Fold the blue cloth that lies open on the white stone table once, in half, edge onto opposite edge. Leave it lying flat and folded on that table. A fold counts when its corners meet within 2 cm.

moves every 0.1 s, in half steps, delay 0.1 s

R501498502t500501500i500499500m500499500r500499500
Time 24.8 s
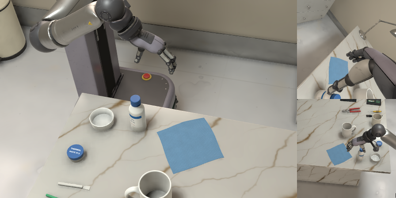C548 R493698456500600500596500472080t513490603i518589604m503590605r489590602e415696487

R503500491500496500500t500509501i500491501m500491500r500491500
R507504475500488500500t500511501i500486501m500488500r500488500
R510514451500476500500t500514501i500487501m500488500r500489500
R514524429500466500500t500512500i500488500m500488500r500488500
R517540411500460500500t500512500i500489500m500488500r500488500
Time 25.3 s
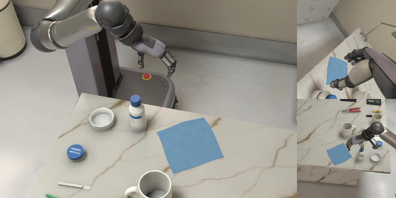C548 R494700450500600501598500482056t513505605i518573606m503575605r490575602e417694485

R518554402498456501500t500512500i500490500m500488500r500488500
R518572402498458501500t500507500i500497500r500492500
R518590407498460499500t500508499i500495499m500498499r500494500
R516604416498464499500t500501500i500495500m500496500
R515612424498468499500t500503500m500496500r500497500
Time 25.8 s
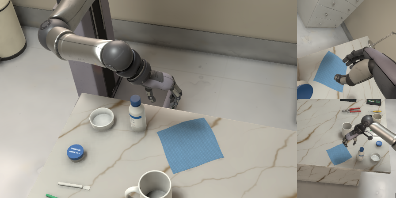C548 R498714432500600501599500510033t513517604i518562605m503564605r490562602e426688479

R512614436498472501500t501509498i500495499
R508610445498474499500t502523494i500488497m500493498
R505596455498480499500t500503500i500498500m500499500
R500576466498486499500t499493502i500504501
R499548477496492499500
